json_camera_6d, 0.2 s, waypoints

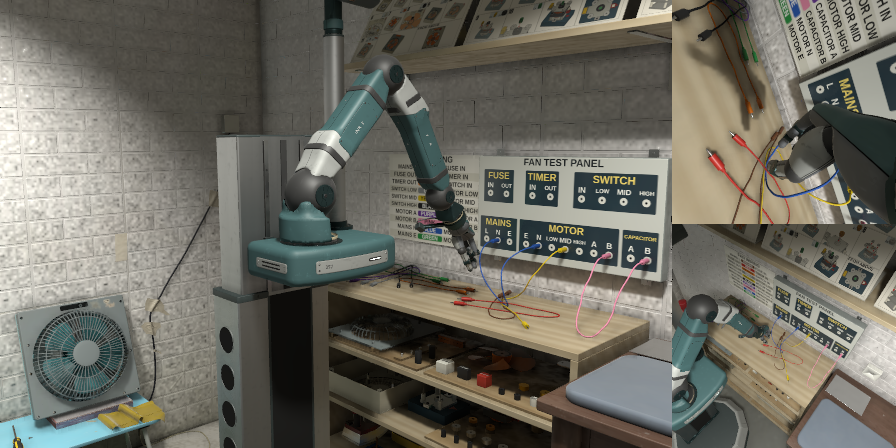R 377 114 1680, 30 95 -3, 49 -12 87, 13, tips 15 27 124, 15 67 125, 7 43 74. Base. Camera 457, -1 -99 -14
{"arm": {"position": [0.377, 0.114, 1.680], "rotation": [-0.821, 0.278, 0.499, 0.485, -0.122, 0.866], "gripper": 0.013, "thumb": [0.015, 0.027, 0.124], "index": [0.015, 0.067, 0.125], "middle": [0.007, 0.043, 0.074]}, "base": [0.000, 0.000, 0.000]}

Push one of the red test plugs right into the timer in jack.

{"arm": {"position": [0.378, 0.114, 1.680], "rotation": [-0.821, 0.277, 0.499, 0.485, -0.122, 0.866], "gripper": 0.013, "thumb": [0.015, 0.027, 0.124], "index": [0.015, 0.067, 0.125], "middle": [0.007, 0.043, 0.074]}, "base": [-0.011, 0.000, -0.003]}
